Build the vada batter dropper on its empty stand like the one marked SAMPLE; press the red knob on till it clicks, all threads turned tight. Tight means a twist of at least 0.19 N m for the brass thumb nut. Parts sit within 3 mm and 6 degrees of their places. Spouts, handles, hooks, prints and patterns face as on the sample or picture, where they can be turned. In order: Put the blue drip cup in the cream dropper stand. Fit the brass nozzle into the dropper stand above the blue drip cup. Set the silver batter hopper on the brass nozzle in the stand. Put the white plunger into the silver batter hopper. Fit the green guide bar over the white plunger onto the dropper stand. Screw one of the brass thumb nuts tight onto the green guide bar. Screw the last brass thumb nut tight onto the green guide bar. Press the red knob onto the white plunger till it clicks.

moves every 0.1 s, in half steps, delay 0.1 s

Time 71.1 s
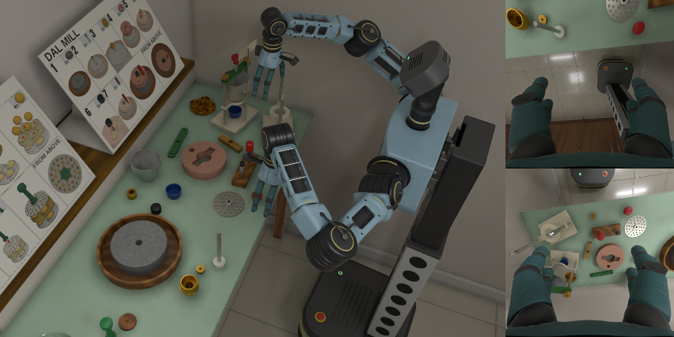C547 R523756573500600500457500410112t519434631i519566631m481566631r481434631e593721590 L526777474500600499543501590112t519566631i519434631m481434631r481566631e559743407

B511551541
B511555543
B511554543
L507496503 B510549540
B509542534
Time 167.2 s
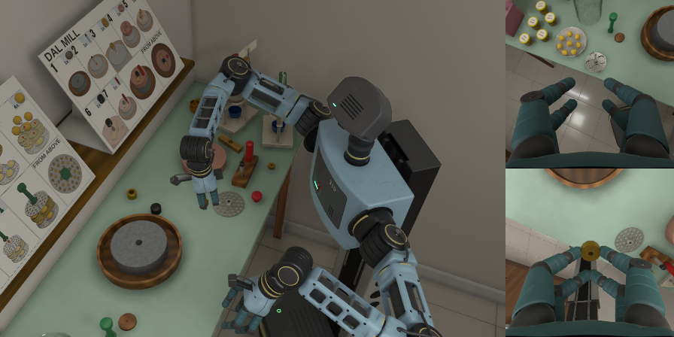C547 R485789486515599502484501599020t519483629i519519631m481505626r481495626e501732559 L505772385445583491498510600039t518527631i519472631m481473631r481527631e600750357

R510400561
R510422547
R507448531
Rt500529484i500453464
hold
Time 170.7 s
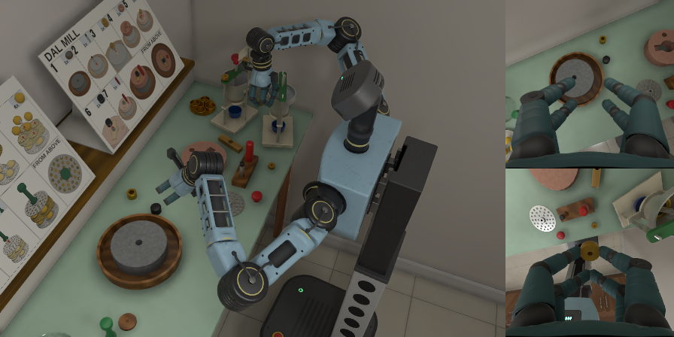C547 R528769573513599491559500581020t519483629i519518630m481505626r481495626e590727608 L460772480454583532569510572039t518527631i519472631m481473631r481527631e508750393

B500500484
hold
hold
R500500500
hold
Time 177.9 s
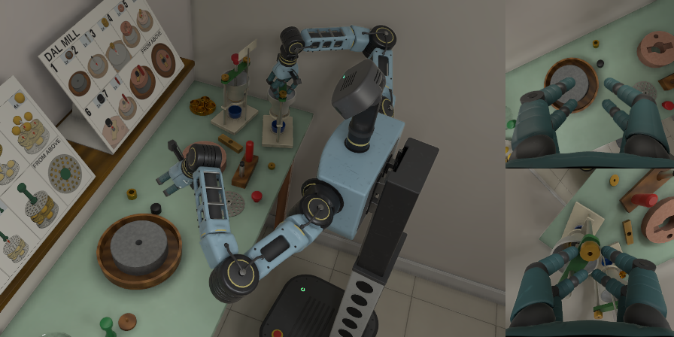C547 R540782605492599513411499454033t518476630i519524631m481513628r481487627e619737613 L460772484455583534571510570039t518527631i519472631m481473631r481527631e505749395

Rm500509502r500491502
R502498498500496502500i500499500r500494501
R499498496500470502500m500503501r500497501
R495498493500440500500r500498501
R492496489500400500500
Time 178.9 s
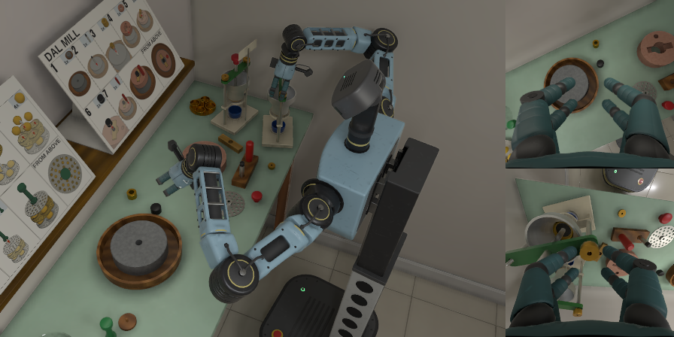C547 R538781601485599499499499400035t518475631i519525631m481525631r481475631e621740614 L460771484455583534571510570039t518527631i519472631m481473631r481527631e505750395

R509500478502336502500
R513498480500336502500
R517498483500336502500
R520500487500334500500
R523500492500334500500e476496502
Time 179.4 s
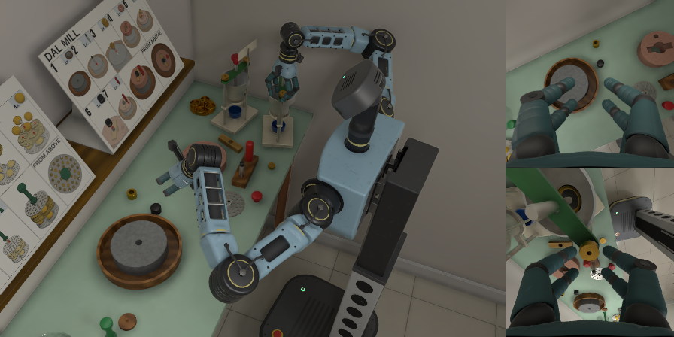C547 R540781597494599486588499453035t518475631i519525631m481525631r481475631e619740614 L460772484455583534571510570039t518527631i519472631m481473631r481527631e505750395

R524500496500334500500e474490500
R524498500500336500500
R523498504500336500500
R522498509500336500500
R518500513500336500500e482498501
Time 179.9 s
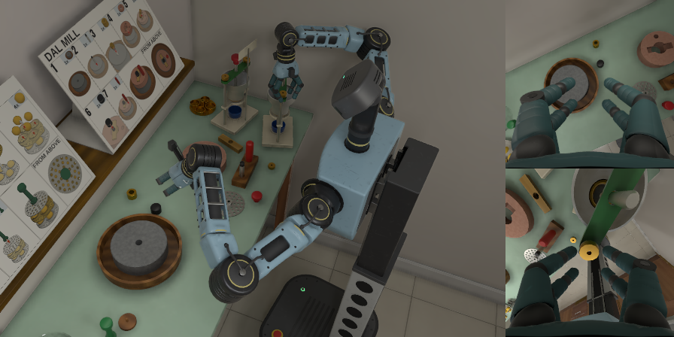C547 R545781597510599488581499558035t518475631i519525631m481525631r481475631e614740615 L460772484455583534571510570039t518527631i519472631m481473631r481527631e505750395

R515500516500334500500e486496500
R509500519500334500500e490496500
R505498519500334500500e492498499
R502498522500336500500e498502500
R497500521500336500500e502506502
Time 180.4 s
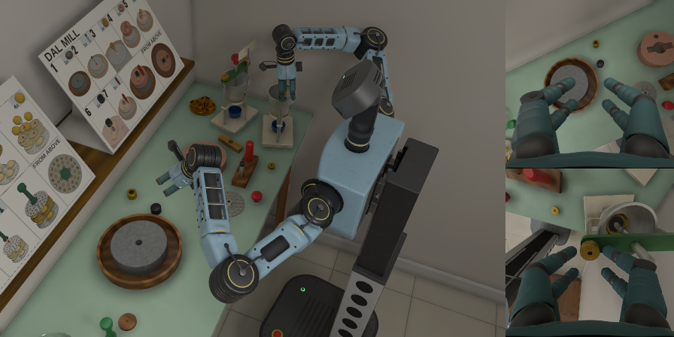C547 R546781601515599503484499599035t518475631i519525631m481525631r481475631e612739615 L460772483455583534571510570039t518527631i519472631m481473631r481527631e505750395

R491500520500336500500e504506501
R488502516502336500500
R486502512502338500500
R485500508502358500500
R487498504500382500500t500506500i500494500m500494500r500506500
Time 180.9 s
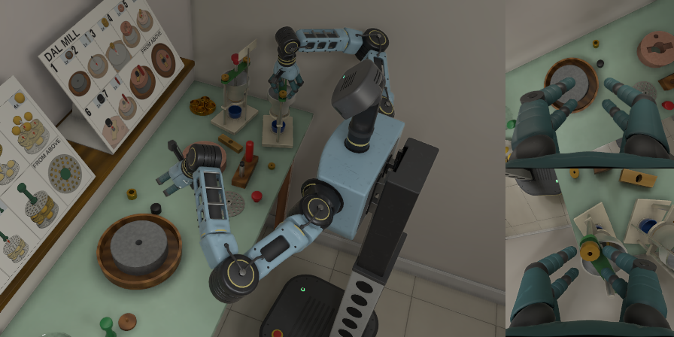C547 R544781605504599515406499533035t518475631i519525631m481525631r481475631e614741615 L460772484455583534571510570039t518527631i519472631m481473631r481527631e505750395

R492498501500422500500t500505499i500495499m500495499r500505499
R496500499t500514496i500478493m500479493r500522493
Rt500505500i500495500m500496500r500505500
Rt500498501i500501500m500498501r500502501
Ri500502501m500502503r500498503
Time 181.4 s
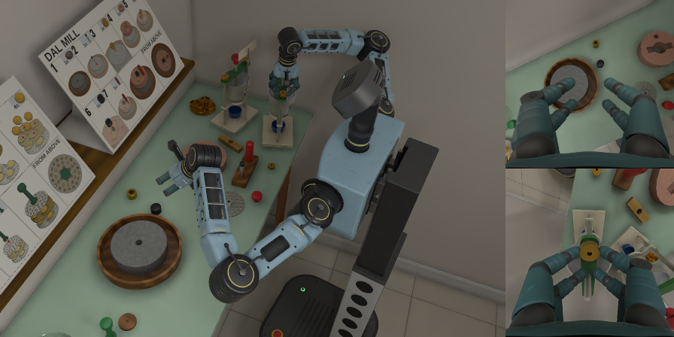C547 R542781605499599515400499500024t518480631i519520631m481515629r481486630e615742615 L460772484455583534571510570039t518527631i519472631m481473631r481527631e505750395

Rt500508498i500487496m500492498r500508498
R502500500t500522491i500468485m500472486r500528485
Rt500532482i500455469m500460470r500540469
R504500499500506500500t500533481i500454466m500465471r500535471
R506498499500530500500t500533481i500453465r500533472
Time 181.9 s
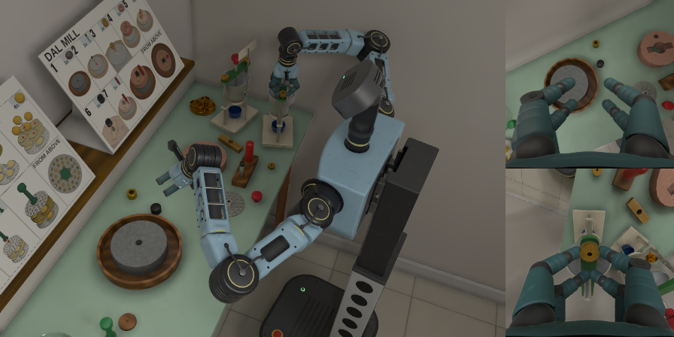C547 R542781605499599515400499500020t518482630i519518631m481505627r481496626e615742615 L460772484455583534571510570039t518527631i519472631m481473631r481527631e505750395

R510498498500562500500e489488498
R513498496500600500500e488486498
R517498491500630500500e486486498
R516498489500650500500e484488499
R516498485500660500500e486490498
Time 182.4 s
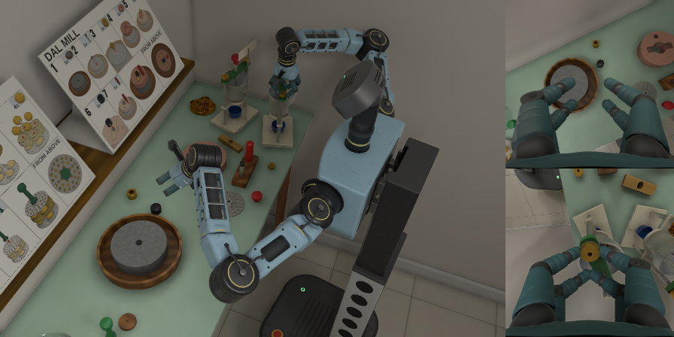C547 R544781604507599514414499551020t518483630i519518631m481505627r481496626e614741615 L460771484455583534571510570039t518527631i519472631m481473631r481527631e505750395

R513498482500662500500e488492498
R509498480500664498500e491490497
R503498479500664498500
R499498480500666500500
R495498481500666500500
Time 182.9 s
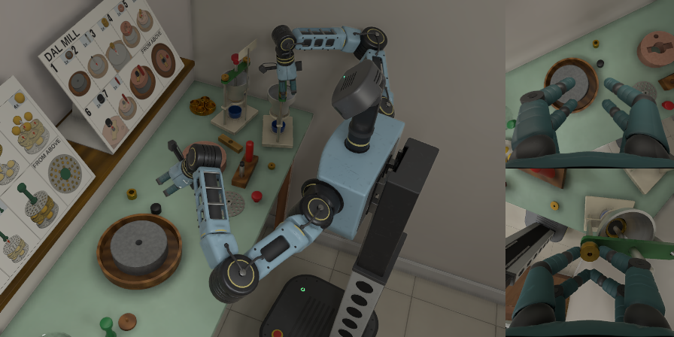C547 R546781600516599499516499599020t518482630i519518631m481505627r481496626e612739615 L460771483455583534571510570039t518527631i519472631m481473631r481527631e505750395

R491498481500666500500
R488498486498664500500e516500499
R484498488498664500500e520500499
R483498493498664500500e524500498
R481498497498666500500e524502498
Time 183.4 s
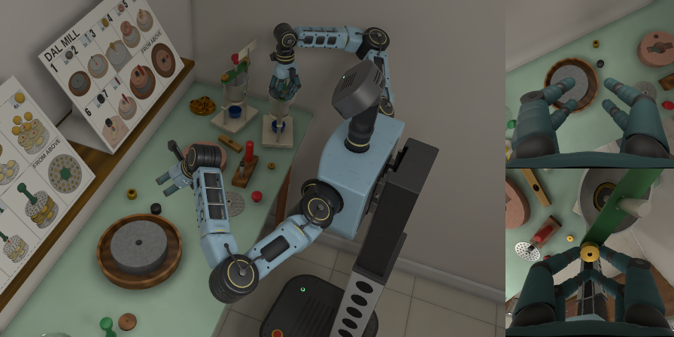C547 R544782597508599487591498541020t518483630i519518631m481505627r481496626e614740615 L460772483455583534571510570039t518527631i519472631m481473631r481527631e505749395

R480498503500666502500
R483498507500664500500
R484498511500664502500
R486498514500664502500
R491498518500664502500e516498497
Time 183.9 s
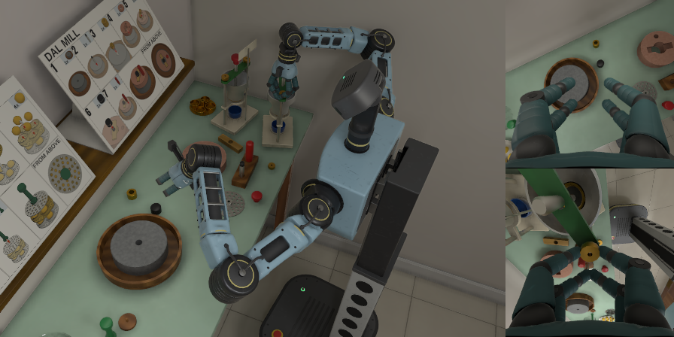C547 R539782598490599489570499429020t518483630i519518631m481505627r481496626e619741614 L460772483455583534571510570039t518527631i519472631m481473631r481527631e505750395

R495498519500664500500e510492496
R499498520500664500500e506490497
R504498522500664500500e502490498
R507498519500664502500e495486497
R511498518500662502500e491484497
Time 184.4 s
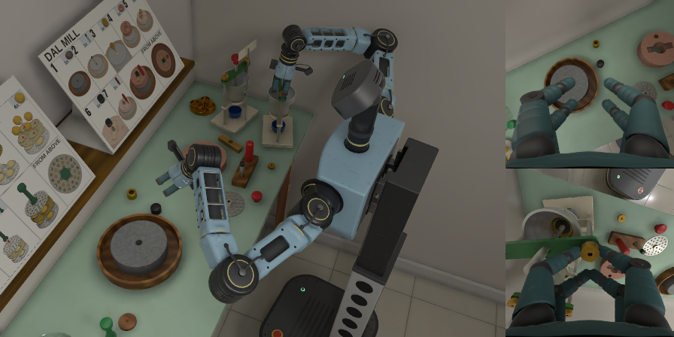C547 R538782602486599504468499405020t518483630i519518631m481505627r481496626e621739614 L460772484455583534571510570039t518527631i519472631m481473631r481527631e505750395

R512498514500644500500e488484498
R514498510500618500500t501525488i500461476m500473481r500526481e488484498
R509496507500576500500t500509497i500485495m500490495r500510495
R507496503500542500500t500499500i500501500m500501500r500499500
Rt499497500i500503500m500503500r500497500
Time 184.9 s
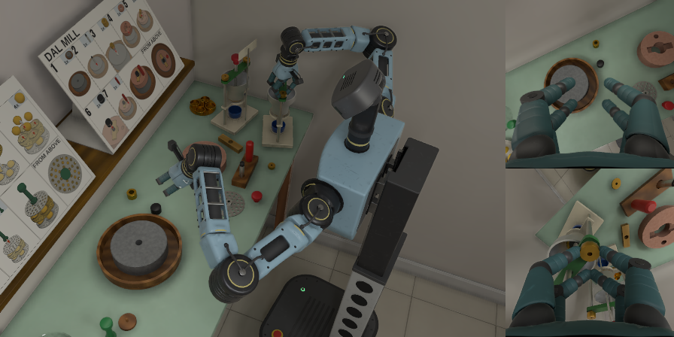C547 R540781604492599513413499450022t518481630i519519631m481506627r481495627e619737613 L460772484455583534571510570039t518527631i519472631m481473631r481527631e505749395

Rt500496500i500505500m500505500r500495500
Rt500493500i500506499m500513502r500487502
Ri500506500m500514503r500485503
Rt500498501i500502500m500513503r500486503
Rr500491502
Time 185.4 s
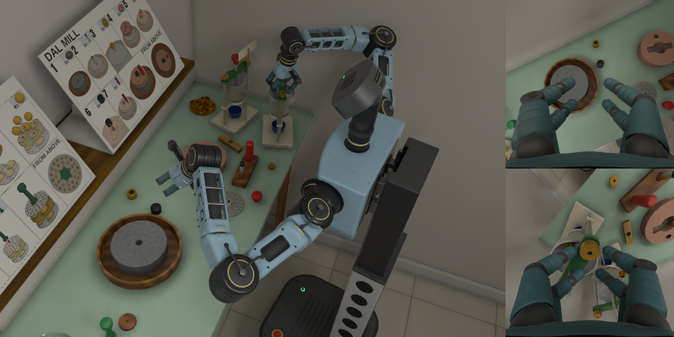C547 R540781605492599513412499453036t518474631i519526631m481520630r481480630e619737613 L460772484455583534571510570039t518527631i519472631m481473631r481527631e505749395

R502498498500494500500m500505501
R499498496500470500500r500497501
R495498495500438500500
R492498489500400500500
R492498485500370502500
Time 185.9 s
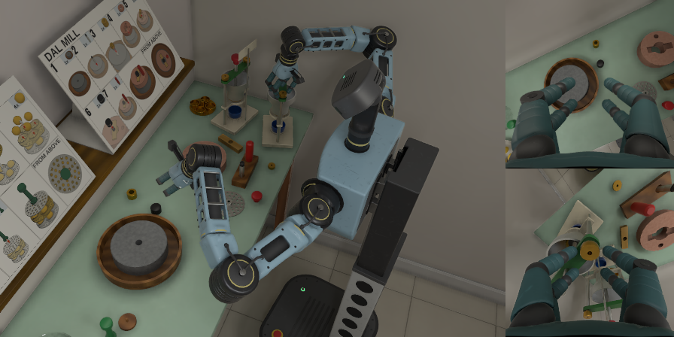C547 R540781604490599511422499437034t518475631i519525631m481524631r481476631e619737613 L460772484455583534571510570039t518527631i519472631m481473631r481527631e505749395

R493498481500350502500e508512501
R494496479500342502500e506508501
R500498478502338502500e502508502
R504498477502336502500e496506503
R509500478500336502500e488502502
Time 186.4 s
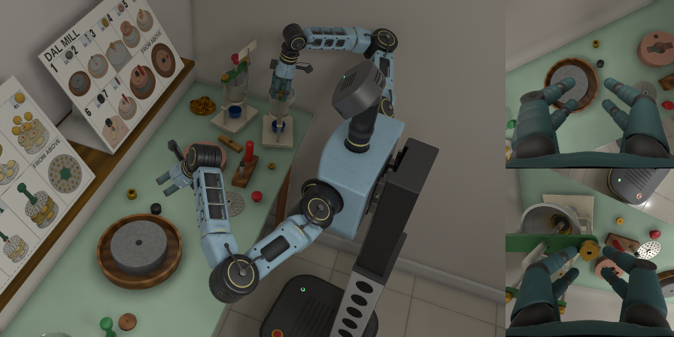C547 R538781600485599496521499402034t518475631i519525631m481525631r481475631e621740614 L460771484455583534571510570039t518527631i519472631m481473631r481527631e505750395

R513498480500336502500
R517500483500336500500
R520500487500336502500
R523500492500336500500
R524498496500334500500e476490500
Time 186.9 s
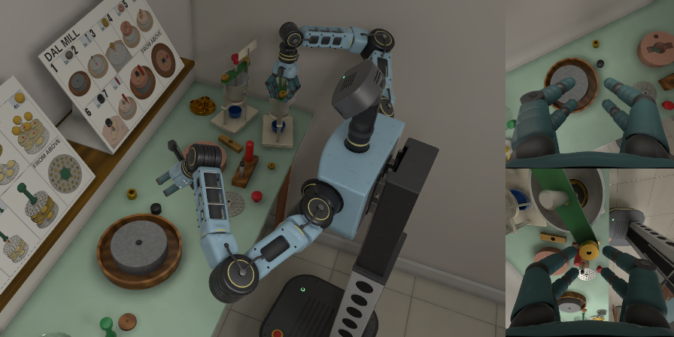C547 R541781597496599485593499464034t518475631i519525631m481525631r481475631e618740614 L460772484455583534571510570039t518527631i519472631m481473631r481527631e505750395

R524498500500334500500
R523500504500336500500
R522500509500336500500
R519500515500336500500
R515500518500336500500e486496500
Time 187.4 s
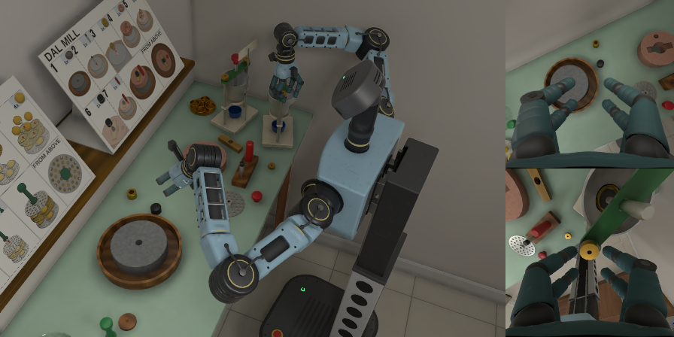C547 R546781598512599491566499575034t518475631i519525631m481525631r481475631e614740615 L460772484455583534571510570039t518527631i519472631m481473631r481527631e505750395

R511500520500336500500e490496500
R505498519500336500500e494494499
R501498520500336500500
R495500519500334500500
R491500520500334500500
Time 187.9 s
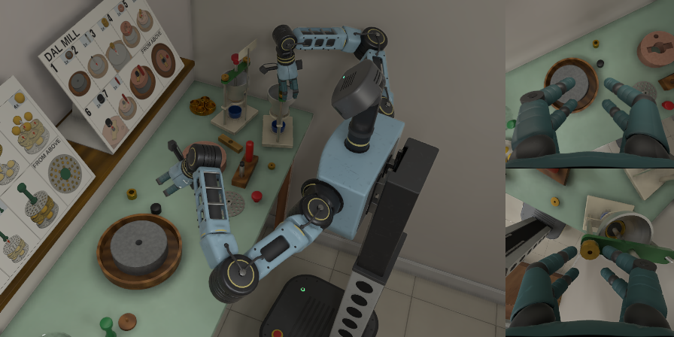C547 R547781602515599505474499596034t518475631i519525631m481525631r481475631e612739615 L460772483455583534571510570039t518527631i519472631m481473631r481527631e505750395

R488502516502336500500
R486502512502340502500e516510501
R485500508502358500500e516506501
R487498506502384500500t500506500i500494500m500495501r500506500e512504500
R492500501500422500500t500504499i500495499m500496499r500505499
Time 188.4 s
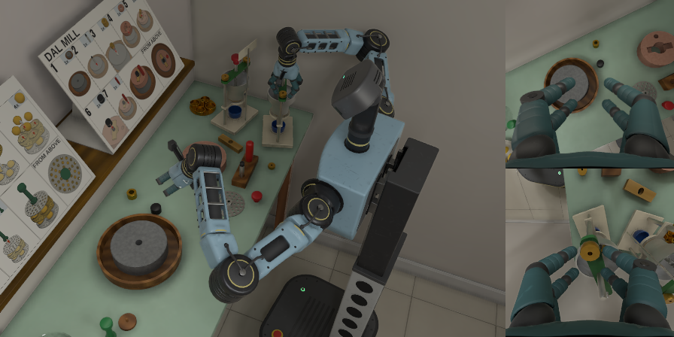C547 R543781605502599515402499518033t518476631i519525631m481524631r481476631e615742615 L460771484455583534571510570039t518527631i519472631m481473631r481527631e505750395

Rt500515495i500478493m500479493r500522493
Rt500505500i500495500m500495500r500505500
R502500500t500498501i500502501r500502501
Rm500502503r500498503
Rt500510496i500483494m500488496r500512496
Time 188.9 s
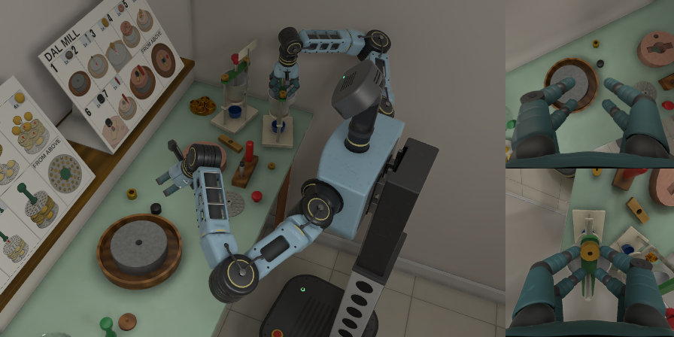C547 R542781605499599515400499500026t518479631i519522631m481516630r481485630e616742615 L460772484455583534571510570039t518527631i519472631m481473631r481527631e505750395

Rt500524489i500465482m500469482r500531482
Rt500534481i500453466m500458467r500542466
R504498499500504500500i500454466m500466472r500534471
R506498499500530500500i500454466
R510498496500562500500
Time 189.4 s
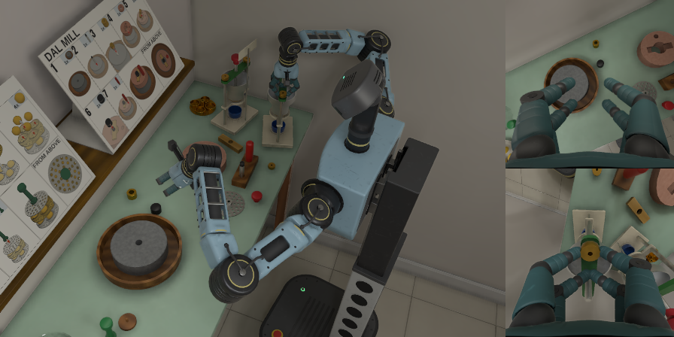C547 R543782605500599515400499503020t518483630i519519631m481505627r481496627e616742615 L460772484455583534571510570039t518527631i519472631m481473631r481527631e505750395

R515498493500600500500
R519498491500630500500e484488499
R518498487500650500500e486486498
R517498483500660498500e486488498
R513498480500664498500e488490498
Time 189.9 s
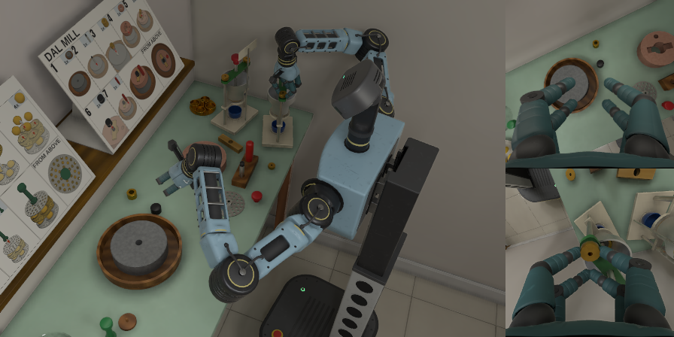C547 R546782603511599511434499575020t518483630i519519631m481505627r481496627e613741615 L460772484455583534571510570039t518527631i519472631m481473631r481527631e505750395

R509498478500664498500e489490498
R504498477500664500500
R500498476500664500500
R494498477500664500500
R491498479500664500500
